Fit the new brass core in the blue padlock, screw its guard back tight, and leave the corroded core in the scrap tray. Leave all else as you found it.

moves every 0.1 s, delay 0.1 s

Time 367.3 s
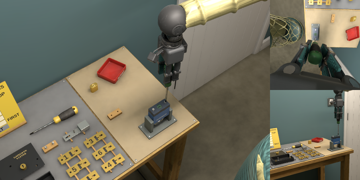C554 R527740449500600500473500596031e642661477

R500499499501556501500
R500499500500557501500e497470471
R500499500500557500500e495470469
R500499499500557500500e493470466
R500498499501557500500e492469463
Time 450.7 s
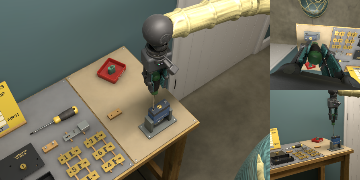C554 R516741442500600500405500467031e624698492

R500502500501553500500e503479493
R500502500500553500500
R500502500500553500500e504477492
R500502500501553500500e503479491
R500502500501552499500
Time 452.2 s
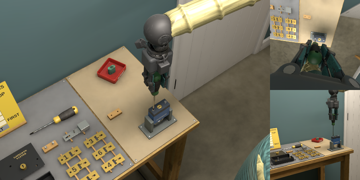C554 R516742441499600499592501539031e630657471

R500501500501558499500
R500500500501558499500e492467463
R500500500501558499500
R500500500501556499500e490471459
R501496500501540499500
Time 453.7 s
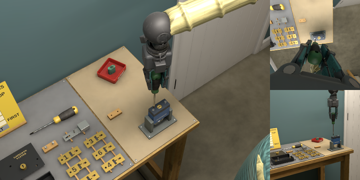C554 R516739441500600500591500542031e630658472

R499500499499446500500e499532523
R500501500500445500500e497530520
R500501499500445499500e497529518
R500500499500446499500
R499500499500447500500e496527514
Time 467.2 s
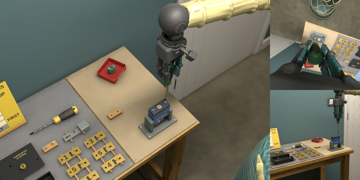C554 R527739450500600500421500438031e638698495

R500507499500523500500e502497499
R500502500500542500500e503487496
R500502500500551500500e504481494
R500502500500553500500e504480493
R500502500501553500500e503479492
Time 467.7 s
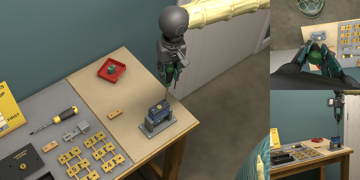C554 R527741450500600500401500487031e639693494

R500502500501553499500e502477491
R499502500501553499500e502476490
R500501500501553499500e502475489
R500501500501553500500
R500501501501553500500e502474487
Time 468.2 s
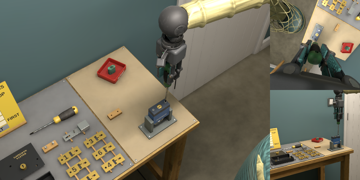C554 R527741450500600499436500577031e641681489

R500501500501553499500
R500501501501553499500e499473484
R500501500501555499500
R500501500501555499500e498470480
R500501500501555499500e497471479
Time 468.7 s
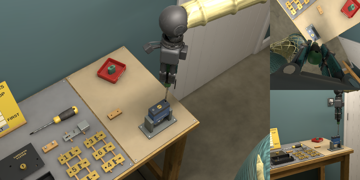C554 R527741450499600499533501594031e643666481

R500501500501555499500e496470476
R500501500501555499500
R500500500501555499500e494468471
R500500500501557499500e493469470
R500500500501558499500
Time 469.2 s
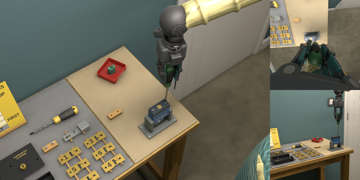C554 R527741450499600499598501518031e642650468

R501500500501558499500e489467462
R500500500501557499500
R500499501500557499500e485471459
R500495500500540499500
R501490499501516499500
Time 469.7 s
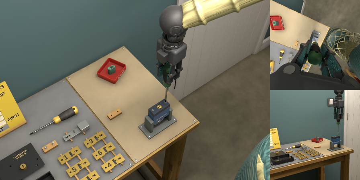C554 R527742450499600499560500420031e637633448

R500491499501486499500e505505508
R500496500500459500500e511521532
R500501502499445500500e512529541
R500501502499443500500e510532541
R499500499500443500500e508532537
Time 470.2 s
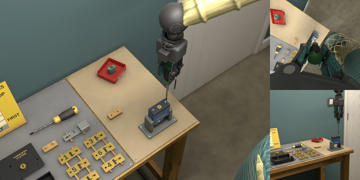C554 R527739450500600500585500448031e639637454

R499500498500443500500e506532534
R500501500500443499500e504532531
R500501500499443499500e503532529
R500500499499444500500e502531526
R500500499500444500500e501530523
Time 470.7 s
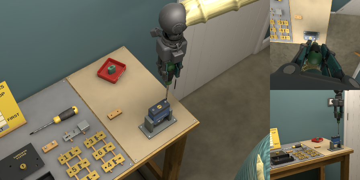C554 R527739450500600500586500552031e642655473

R500501499500445500500e499530520
R499501500499446499500e498529519
R499500500499446499500e498528517
R500500499500445500500e498527516
R500500499500446500500e498526514
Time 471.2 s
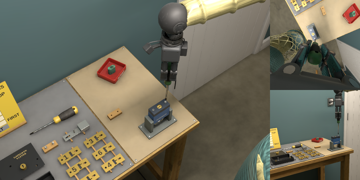C554 R527739450500600500487500599031e642675486

R500500499500447500500e497525513
R500501500500448500500e497526512
R500500500500448500500
R500500499499448499500e495523509
R499499499499448499500e494524509
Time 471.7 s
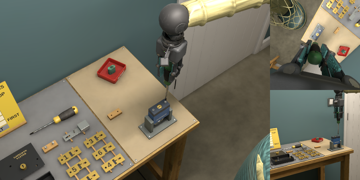C554 R527739450500600500414500551031e641685491

R499501500500448500500e494523508
R500500500500448500500e495522507
R500500499500448500500e495521506
R500500499500460500500
R500500499500479500500
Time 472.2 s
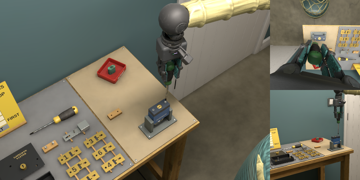C554 R527739450500600500411500455031e638698495

R500500499500493500500
hold
hold
R499505500e499506502
R499509500500503500500
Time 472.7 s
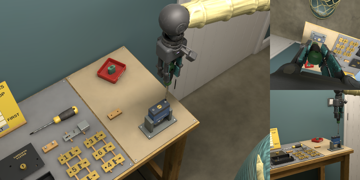C554 R527739450500600500421500439031e637699495

R500507500500522500500e501496499
R500501500500542500500e504485496
R500501499500551500500e505480494
R500501499500553500500e504479493
R500501500500552500500e504479493
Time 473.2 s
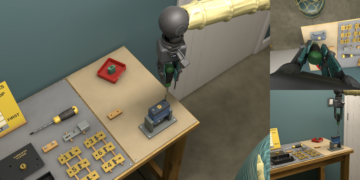C554 R527741450499600500401499488031e639695494

R500501500500553499500e503478492
R500501500501553499500e503477491
R500501500501552499500
R500501500501552499500e502475489
R500501500501553499500
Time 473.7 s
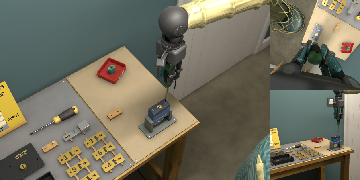C554 R527741450499600500436500577031e641683490

R500501500501553499500e502474487
R500501500501553499500e501475486
R501501500501554499500e501473484
R501500500501555499500e500471482
R500500500501555499500
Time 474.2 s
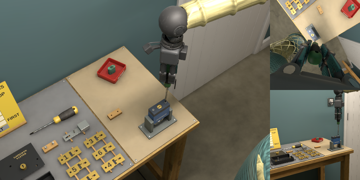C554 R527741450499600499532501595031e642669483

R500500500500555499500e498470478
R500500500501555499500e497471477
R500500500501556499500e495469474
R500500500501557499500e494467470
R500500500501558499500e493466466
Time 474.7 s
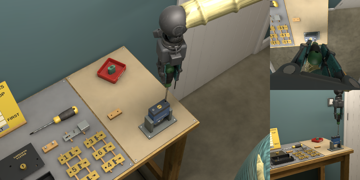C554 R527741450499600499598501518031e642653471

R500499500501558499500e491467464
R500499500501558499500e489468462
R501499500501556499500
R501495500501539499500e491477469
R500490500501516499500e498490486
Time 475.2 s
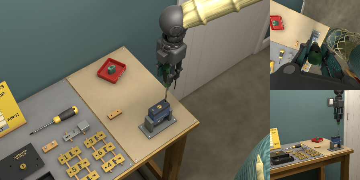C554 R527742450499600499554500416031e637633449

R500491501501486499500e505505508
R500496500500459500500e509520529
R500500500499446500500e510529538
R500501500499443500500e508532538
R499501500499443500500e507533535
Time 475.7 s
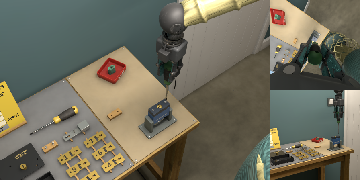C554 R527739450500600500585500448031e640640458

R499500499500443500500e504532532
R500500500500443500500e503532529
R500501500500445499500e502531526
R500501499499445499500
R499500499499445500500e499529521
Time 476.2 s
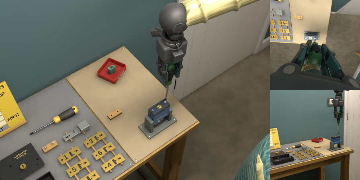C554 R527739450500600500580500560031e643661477

R499500499500446500500e499530521
R500501500500446500500e498529518
R500500500500446500500e498528516
R500500499500445500500e497528515
R500500499500445499500e496526513
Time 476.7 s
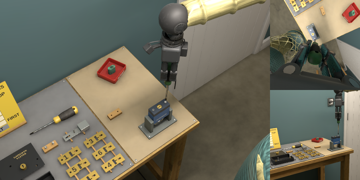C554 R527739450500600500489500599031e642677487

R499500500499447499500e495525512
R499500499499448500500e495525511
R500501499500448500500e496523509
R500501500500448500500e495522508
R500499499500448500500e495522508
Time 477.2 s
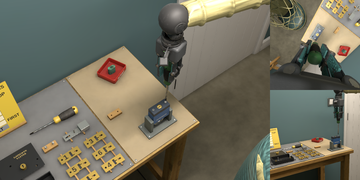C554 R527739450500600500415500552031e640688492

R500500499500448500500e495522507
R500501500500448499500e494521506
R500500500500448499500e494521506
R499499499499458500500
R499500499499478500500e500500500
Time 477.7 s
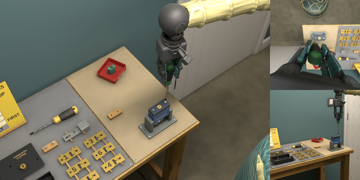C554 R527739450500600500414500449031e637701496

R500500500500492500500
hold
hold
R500499500
hold
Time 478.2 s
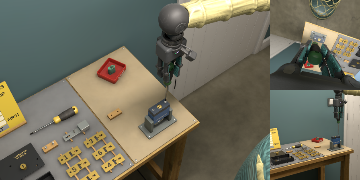C554 R527739450500600500421500438031e637700496

hold
R500505499
R500510499500504500500
R500507500500522500500
R500502500500542500500e504483495
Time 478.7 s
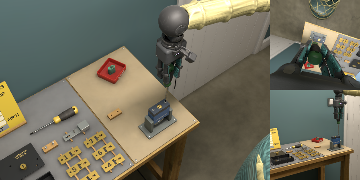C554 R527741450500600500417500444031e638698495

R500501500500551500500e504481494
R500501500501552500500e503479493
R500501500501552499500e503478492
R500500500500553499500e503477491
R500500500501553499500e503475490
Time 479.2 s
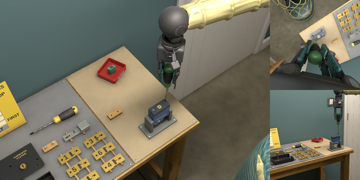C554 R527741450499600499404500527031e640689492

R500500500501552499500e502475489
R500500500501552499500e502475488
R500500500501553499500e501473487
R500500500501553499500e501472486
R501500500501553499500e500472484
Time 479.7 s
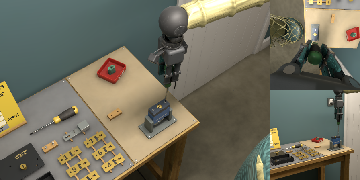C554 R527741450499600499482500598031e642673485

R501500500500554499500
R500500500500555499500e499470480
R500500500501555499500e497471479
R500499500501555499500e496470477
R500499500500555499500e496469475
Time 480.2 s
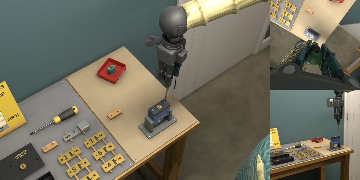C554 R527742450499600499576501565031e643657475

R500499500501556499500e494468472
R500499499501557499500
R500499500501557499500e491467465
R500499500501558499500e490469464
R501498500501558499500e488469461
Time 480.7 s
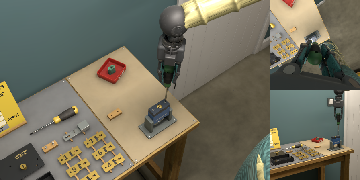C554 R527742450499600499593501464031e640641458

R501498500501557499500e486469457
R501495500501540499500
R500490499
R500491500501485499500e504505509
R500497500500459499500e510521531
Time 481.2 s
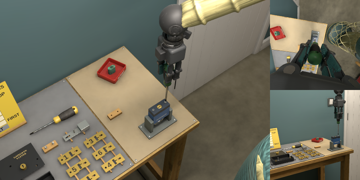C554 R527740450500600500549500413031e636631445

R500501501499446500500e511529540
R500501501499443500500e510531540
R500500499500443500500e508532537
R500500499500443500500
R500500500499443499500e504532530
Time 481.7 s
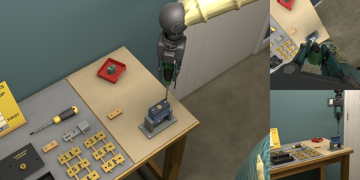C554 R527739450500600500599500489031e641645464

R499500499499443499500e502534530
R499501500500443500500e501533526
R500501500500445500500e501530522
R500500499500446500500e499529520
R500500499499446500500e498528519
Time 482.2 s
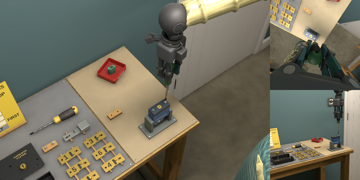C554 R527739450500600500556500583031e643663478

R500501499499445499500e497528517
R500501499500445500500e497528515
R499500499500446500500e497527514
R500499500500447500500e496525512
R500500500500448500500e496524511
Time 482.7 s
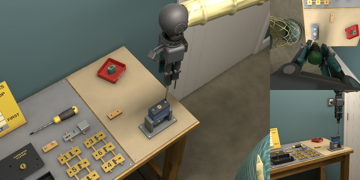C554 R527739450500600500448500585031e641681489

R500501499500448500500e495524510
R499500499500448499500e494523509
R499500499499448499500
R499500500499448500500e495522507
R500500500500448500500e495522507
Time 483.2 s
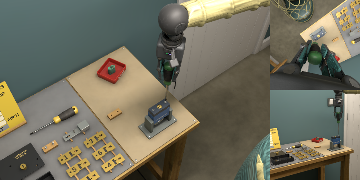C554 R527739450500600500400500502031e638693494

R501500499500448500500e496522507
R500500499500460500500
R500500499500479500500
R499499500500493500500
hold
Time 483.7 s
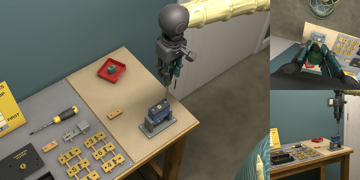C554 R527739450500600500420500439031e637700496

R500500500
hold
hold
R500503499
R499509499e499508502
R499510500500514500500e500503501
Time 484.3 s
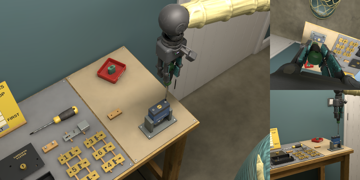C554 R527740450500600500421500439031e637701496

R500504501500535500500e503491498
R501501500500549500500e505482495
R501501500501552500500e505479494
R500501500501552499500e503478493
R500501500500553499500e502478492
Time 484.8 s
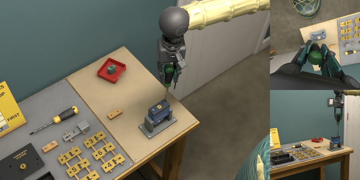C554 R527742450499600500400499499031e639695494

R500501500500553499500
R501501500501553499500e502475490
R500501499501552499500
R500501500500552499500e499476488
R500501500500553499500e500477488
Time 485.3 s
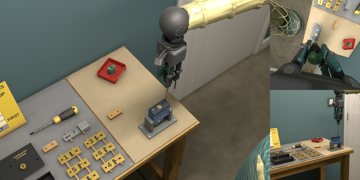C554 R527742450499600500454499589031e642679488

R501501500500553499500e500476487
R501501499500552499500
R500501499500553499500e499473483
R500501499500554499500e498474483
R500500500500555499500e498472481
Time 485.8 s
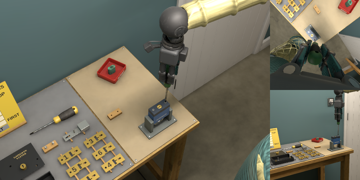C554 R527742450499600500542500591031e643668482

R500500500500554499500
R500500500500555499500e496470476
R500500499501557499500e495470474
R500500500501558499500
R500500500501557499500e492467467
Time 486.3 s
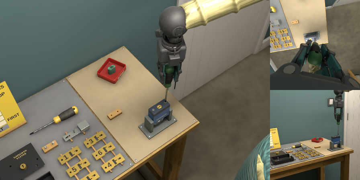C554 R527742450499600499600501507031e642652470

R500499500501557499500e491469466
R500499500501558499500e489469462
R501498500501551499500
R501493500501529499500
R500489500501501499500e501497496
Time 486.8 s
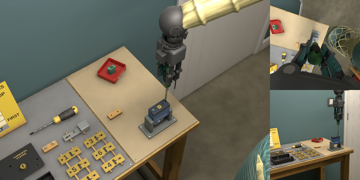C554 R527742450499600499550500414031e637634449

R500493500500471500500e508514521
R500499501500451500500e510526535
R500501501500444500500
R500500500499443499500e507532536
R500500498499442499500e505534535
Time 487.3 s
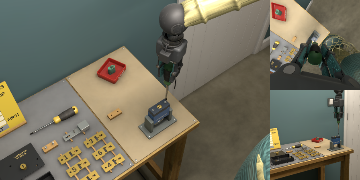C554 R527739450500600500590500457031e641643460

R499501500500443500500e504533531
R499501500500444500500e502532527
R500500499499445499500e501531524
R500500499499446499500e500530521
R499500500500445500500e500529520
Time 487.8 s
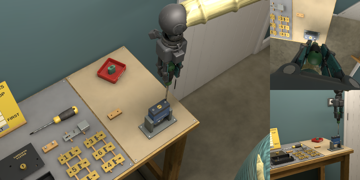C554 R527739450500600500580500560031e642660477

R499500500500445500500e499528518
R500500499500446500500e498527516
R500501499499447500500e498527515
R500501499499447499500e498526514
R500500500500448499500e496525512
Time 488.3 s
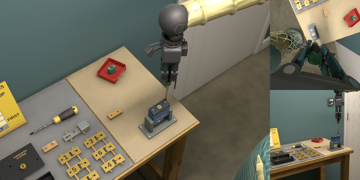C554 R527739450500600500479500598031e641679488

R499500499500448500500
R499500499500448500500e496523510
R500500499500448500500e495525510
R500501500499448499500e495525509
R500500500499448499500
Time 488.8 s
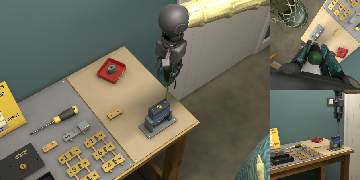C554 R527739450500600500406500535031e639692493

R500500499500448500500e495520506
R500499499500448500500e494521506
R500500499500450500500e495519505
R499500500500466500500
R499500499500485500500e501496499
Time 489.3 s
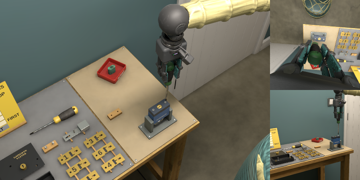C554 R527739450500600500417500445031e636701496

hold
R500499499500499500500
hold
R500500501
R500500500
